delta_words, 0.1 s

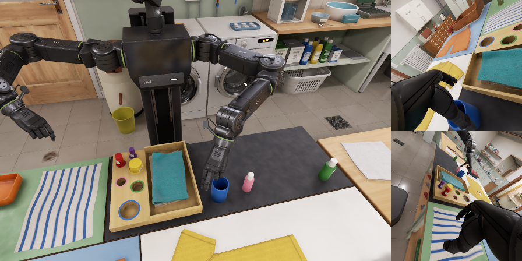R -520 543 538, 0 100 0, 93 0 -37, 33, tips 13 8 104, 13 70 105, 6 37 62, -8 34 55, -18 33 50. L 59 599 418, 0 100 0, 43 0 90, 81, tips 13 10 103, 20 -88 105, 6 -88 106, -8 -34 55, -17 -33 50. Base. Camera 715, 1 69 73, 100 -2 0

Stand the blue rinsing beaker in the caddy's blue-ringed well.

R right 0 close 1t500499500i500500500m500500500l500500500 L right 33 down 1 near 11 ccw 4 close 1t500500500i500500501m500500500l500500500 B500500500
